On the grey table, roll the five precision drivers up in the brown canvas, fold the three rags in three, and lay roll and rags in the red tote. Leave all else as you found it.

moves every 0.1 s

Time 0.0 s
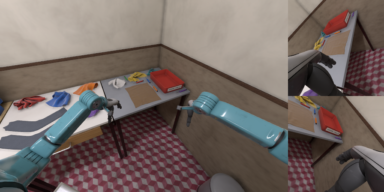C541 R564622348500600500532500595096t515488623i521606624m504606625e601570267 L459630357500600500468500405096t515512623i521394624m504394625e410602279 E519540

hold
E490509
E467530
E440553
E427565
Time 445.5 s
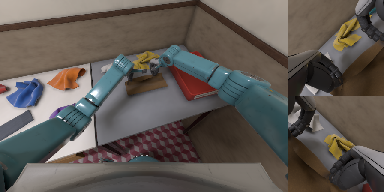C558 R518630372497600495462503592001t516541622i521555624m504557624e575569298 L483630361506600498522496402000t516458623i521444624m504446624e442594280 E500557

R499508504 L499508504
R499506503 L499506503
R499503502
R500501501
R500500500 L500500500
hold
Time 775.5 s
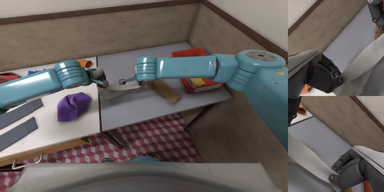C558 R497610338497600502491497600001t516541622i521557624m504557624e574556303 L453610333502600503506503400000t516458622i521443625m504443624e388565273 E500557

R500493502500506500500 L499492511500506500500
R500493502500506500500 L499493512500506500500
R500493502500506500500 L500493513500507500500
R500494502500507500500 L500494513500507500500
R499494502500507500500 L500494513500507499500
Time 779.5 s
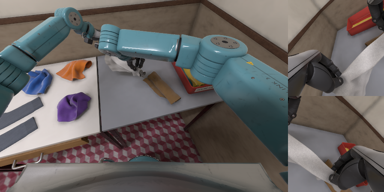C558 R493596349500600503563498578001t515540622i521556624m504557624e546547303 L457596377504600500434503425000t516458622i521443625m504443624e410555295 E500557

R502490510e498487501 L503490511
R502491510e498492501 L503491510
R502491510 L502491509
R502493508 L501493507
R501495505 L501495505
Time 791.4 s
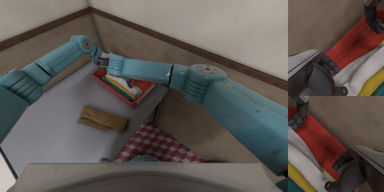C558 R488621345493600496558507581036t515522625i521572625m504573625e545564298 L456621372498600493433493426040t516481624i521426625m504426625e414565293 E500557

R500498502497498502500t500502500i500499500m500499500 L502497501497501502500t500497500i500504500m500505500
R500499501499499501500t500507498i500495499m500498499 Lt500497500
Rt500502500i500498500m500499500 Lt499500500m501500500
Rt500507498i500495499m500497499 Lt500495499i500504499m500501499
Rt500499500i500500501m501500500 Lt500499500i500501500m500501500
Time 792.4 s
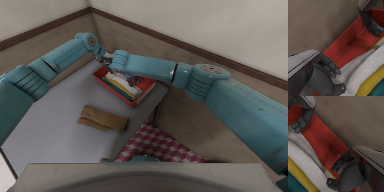C558 R488622345487599489555516582021t516530623i521565624m504568624e547564299 L458623371492599486432485428025t516473624i521434625m504433625e418564296 E500557

R500504499495498503500t500498501i500501501e505499501 L503506497496501502500t500499500m500501500
R500504499496499503500t500501501i500499501m500496501e504499502 L504505497497501502500t500494499i500504499m500502500
R501504500496499504500m500499500e504501501 L503505497497501503500t500499500i500499500m500499500
R500505500496499504500t500506499i500496499m500498499e504501500 L502505498496501503500t500496500i500502500m500501500
R500505500496499503500t500501500i500499500m500499500e503499500 L502506499496501503500t499501501i500499501m500502501
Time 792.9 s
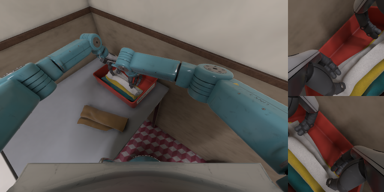C558 R488624345481596480551527582019t515530624i521563625m504566625e549564299 L459625369487597480432477430021t515470624i521436625m504434625e423563298 E500557

R500505499497499502500t500499500i500501500m500498500e501500501 L501507499t500498500i500501500m500501500
R499505499t500496501i500503501m500500501e500501500 L500506499500500500500t500493498i500505499m500503499
R499507499501500500500i500502500 L499506499501500499500t500494498i500504499
R499507498t500499500 L499506499501500499500t500499500i500501500m500501500
R499507498501500499500t500498500i500502500m500501500 L499506499501500499500t500506501i500496501m500498501
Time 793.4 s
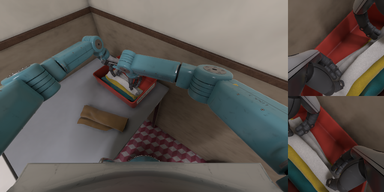C558 R488627344480596478550529582021t515529625i521565625m504565626e549565299 L459628368486597478432475431011t515465623i521440624m504437624e425564298 E500557

R499507499501500499500t500500499i501500500m500499500 L499505500501500499500m500498501
R499507499502500499500t500497500i500503500m500502500 L498505499502500498500t500506501i500495501m500497501
R499507498502500499500t500499500i500501500m500500499 L499505499502500498500t500502501i500499500m500499500
R499506498502500498500t500497500i500503500m500504500 L499505499503500498500t500504501i500497500m500497500
R499506498503500498500t500499500i500501500m500501500 L499505499503500497500t499500500i500500499m500501500
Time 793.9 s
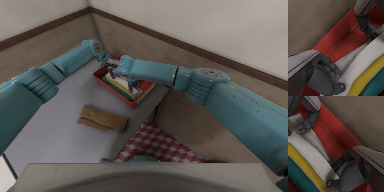C558 R487631343482597481551525582025t515527624i521567625m504566625e548567298 L459631368489598482431480430023t515472625i521435625m504434625e422567296 E500557

R499505498503500498500t500497500i500503500m500504500 L498505498503500497500t500504500i500496500m500497500
R499505498503500499500t500499500i500501500m500501500 L499504499503500497500t500500499i500499500m500501500
R499505498503500498500t500497500i500503500m500503500 L499504499503500497500t500506500i500495501m500495500
R499504498505500497500t500499500i500501500m500501500 L499504500503500497500t500502500i500499500m500499500
R498503498506500496500t500496500i500503500m500504500 L499504500503500496500t500508500i500495500m500494500
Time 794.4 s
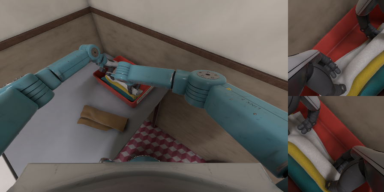C558 R487633343486598487551519584030t515524624i521570625m504569625e546568297 L458633368494599487430487429028t515474624i521431626m504432625e418570293 E500557

R498504497506500496500t500499500i500501500m500503500 L499504499503500496500t501504500i500499500m500497500
R498504497506500496500t500496500i500505500m500506501 L498503499504500496500t501509500i500493500m500492500
R498504497506500497500t500499500i500503500m500504501 L499503500504500496500t500504500i500496500m500495500
R499504498505500497500t500495500i500507500m500508501 L499503500503500497500t500509500i500491500m500490500e493501496
R499504499503500498500t500497500i500504500m500506501 L500502500502500498500t500505500i500495500m500493501
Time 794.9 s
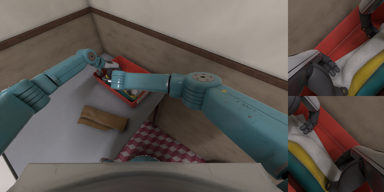C558 R486634342493600499552504585035t515522624i521573625m504572624e544569296 L458634368502600494430497429043t515483624i521425625m504426624e414572290 E500557

R499504499502500498500t500492500i500508500m500510501 L500502501t500508500i500491500m500490501
R500503499502500498500t500494501i500504501m500508502e498507496 L500502501501500499500t500505500
R500503499502500499500t501490500i500508500m500511501e499508496 L500502501502500498500t500507500i500493499m500491500
R499503498502500499500t500491500m500509501 Li500499500
R500503499t500493500 Lt500503500i500502500
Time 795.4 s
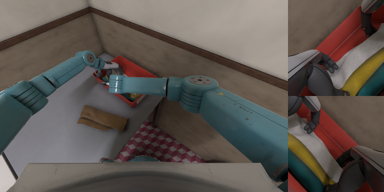C558 R486634341496600504552499585054t515513624i521582625m504582625e543571295 L458635368504600497430501429062t515491624i521415625m504414625e413573289 E500557

Rt500500501i500501500 Lt500501500m500501500
Rt500503500i500499500m500503501 Lt500499500m500505500
Rt500504500i500498500m500501501 Li500501500m500506500
Ri500497500 Lt500498500
Ri500497500m500500501 Lt500498500
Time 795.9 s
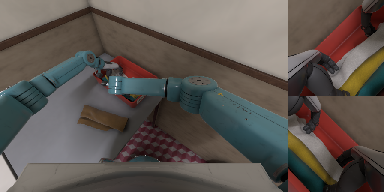C558 R486634341496600505552498585054t515513624i521583625m504583625e542571295 L458635368504600497430501429058t515491624i521418625m504417625e413573289 E500557

Rt500501500i500497500m500499501 Lt500497500
Ri500497500 Lt499497500m500502500
Rm500499501 Lt499496501m500502501
Ri500497500m500498501
hold
Rm500498501 Lt500497500
hold
Rm499498501
R500501499m499498501 L500500501m500500499
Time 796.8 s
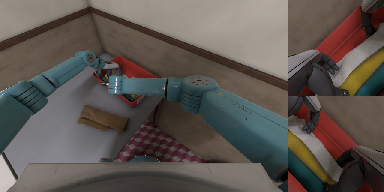C558 R486634341497600505552498585050t515514624i521578625m504580626e542571295 L458635368504600497430501429053t515487625i521419625m504420626e413572289 E500557

R500498499m499497500 L500497501
R500494500i500501500 L500492500
R500489500 L500488500
R500485500m500500499 L500486500t500501499m500499500
R501484501m501501499 L500485501
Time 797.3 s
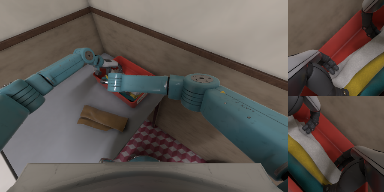C558 R486630341496600504552498585049t515514624i521578625m503577626e544570296 L458630368504600497430501429052t515486625i521419625m504420625e411571289 E500557

R501484501 L500484501t500501500
R501484502 L500484501
R502484504499501500500m500501500 L500484502500499500500
R504485505498502500500 L500484503500499501500
R505486507498502500500 L500485505499499502500
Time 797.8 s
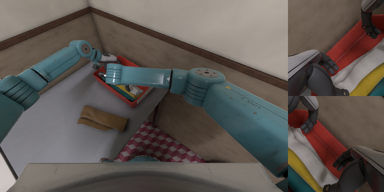C558 R487622342496600503553500585049t515515624i521579625m504579625e545566298 L458622369504600497431501428053t515487625i521419625m504419625e409567290 E500557

R506487509498502501500 L500487506498498502500
R506490508497503501500 L500489506499498502500
R505493507 L500492505499499502500
R503495504499501500500 L499494504
hold
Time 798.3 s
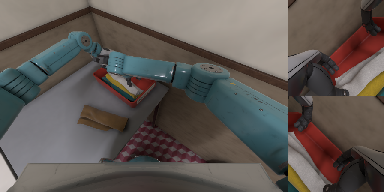C558 R490617346495600499556503583049t515515624i521579625m504579625e546563299 L458617372501600495432497427053t515487625i521419625m504419625e411564293 E500557

hold
hold
R499501500t500503500i500499500 L500501499501500500500t500498500i500501500
R499502499502500499500t500507500i500496500m500498500 L501503499501500499500t500494499i500504500m500502500
R499503498503499498500t500503500i500497500m500496500 L501504499502500498500t500497500m500504500
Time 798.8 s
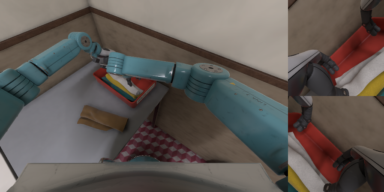C558 R489617346496600501556501583044t515518624i521577625m504578625e546563299 L458617372502600496432498427049t515484624i521421625m504420625e411564292 E500557

R498503497504499498500t500504500i500497500m500498500 L501504499502500497500t500496500m500502500
R498504498504499498500t500501500m500499500 L500504498503501497500t500499500m500501500
R497504498504499497500t500504500i500496500m500496500e497499499 L501504498503501496500t500496500i500505500m500504500
R498504497505499497500t500504500i500496500e496499499 L501505498503501496500t500496500
R498504497505499498500t500504500i500496500m500493500 L501506498503501496500m500507500
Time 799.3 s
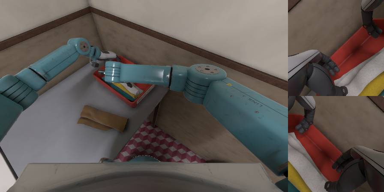C558 R489619345500600509554492583035t516522624i521572625m504573625e545564298 L459619371508600501431506428039t515480624i521426625m504425625e409568290 E500557

R498505497505498498500t500504500i500496500 L501506498503501497500t500496500i500504500
R497505497505498497500t500504500i500496500m500496500 L501506498503501497500t500496500i500504500m500504500
R497504497504499497500t500504500i500496500m500496500 L501504498503501497500i500504500m500504500
R498503498503499498500t499504500i500496500m500496500 L501504498503500497500t500496500i500504500m500504500
R499503499503499498500t499505500i500496500m500496500 L501503499502500497500t500496500i500504500m500504500
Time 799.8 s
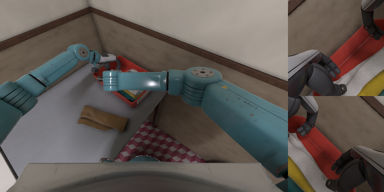C558 R488621344504599516552484584024t516527625i521567625m504567625e543565297 L459622370513599506431513429029t515475624i521431625m504431625e407571287 E500557

R499503499t500505500i500496500m500496500 L501503499501501498500t500496500i500504500m500504500
R499502499501500499500t500502499i500499500m500499500e499505498 L500502500501501499500t500499500i500501500m500500501
R500500499501500500500t501507498i500496499m500498499 Lt500494499i500503500m500502500
Rt500501500i500499500m499500500 Lt500499500i500501500m499500500
Rt500506499i500496499m500498500 Lt500493498i500504499m500503499
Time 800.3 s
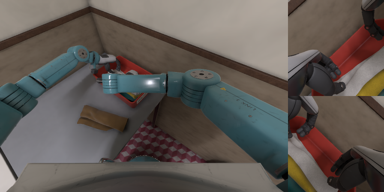C558 R487621343505598519551482584014t516534624i521562625m504563625e542567297 L460622370515599508430516430020t516470624i521436625m504435625e406572286 E500557

R500501501t501510497i500494498m500497499 L500500500t500502500i500499500m500501500
R500505501t500498501i500500501m500499501 L500504500t500496499i500503499m500502499
R500509500t500499500i500501500m500500501 L500508500t500493498i500505499m500503499
R500510500t499492502i500503501 L501510500t501488497i500508498
R500510500 L501510500t501491498
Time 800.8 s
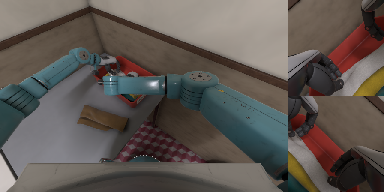C558 R487625344505598519551482584012t515534624i521561625m504562626e542568296 L460625370515599508431516430005t516461621i521442623m504438624e407573286 E500557

R500510500i500501501e499510494 L501510500t499508502i500495501m500498501
R500510500e499512493 L500509500t499511503i500493502
R501509500 L500508501
R500509500 L500508501
R500508501499500501500 L500508501499500501500
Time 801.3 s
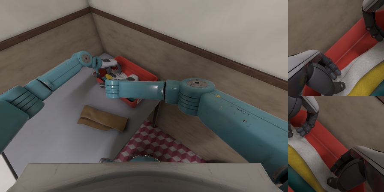C558 R487630344505598518551482584015t515532624i521561626m504562626e541572293 L460630371515599507431516430018t515470624i521436625m504436625e409575286 E500557

R500507501497500502500 L501507500498500502500
R501507501496500502500 L501506500497500503500
R501507501496500502500 L500506501497500503500
R501506500496500503500 L500506501497500503500
R501506500496500503500 L501506500497500503500
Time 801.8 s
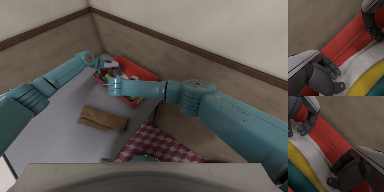C558 R488633344500599511552490585015t515532624i521562626m504562626e542574293 L460633371510599502430508429019t515470624i521436625m504436625e413574288 E500557

R500506501496500503500 L500506500497499503500t500501500
R500506501496500502500 L500505500498500503500
L500504500
Rt500499501 L500504501499500501500t500502501
Rm500499499
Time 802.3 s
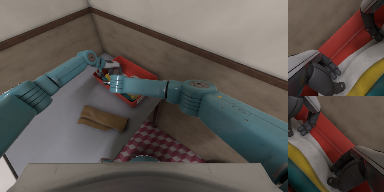C558 R487634344498600507552495585014t515533624i521562626m504563626e542574293 L460634371506600499430504429019t515470624i521436625m504436625e415573290 E500557

L500503500
Rm500498499
Rt500498501
hold
Rt501496501i500500499m501500500 Lt499503500i500498500m500498500
Rt501495501
R500505499t501495500i500501499m500501500 Lt499504500
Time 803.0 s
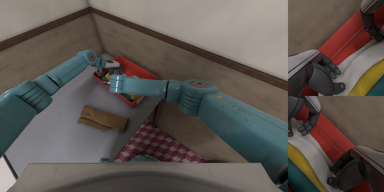C558 R487634344498600507552495585015t515533625i521562625m505562625e543574293 L460634371506600499430504429021t515471624i521435625m504435625e415573290 E500557

Rt501495500 Lt500504501
Rt501492500i500502500m499502500 Lt500505501i500499500m500499500
R500504499i501502500m500502500 L498503499t500505501
Rt500490501i501504500m500504500 Lt500507501i500497500m500497500
R500503499t500490501m500505500 Lt500508501
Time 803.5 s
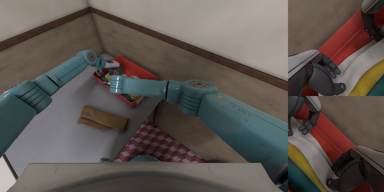C558 R487634344498600507552495585022t516528624i522566625m504565625e543574293 L460634371506600499430504429025t515473624i521433625m504433625e415573290 E500557

R499502499t500490501i500504500m500506500 Lt500509500i500497500m500497500
Rt500490502i499502501m500506501 L498503499t499509500
R499502499
Rt499501500i499500500m500499500 Lt499506501
Rt500510498i500495499m500496499 L499503499t499504500
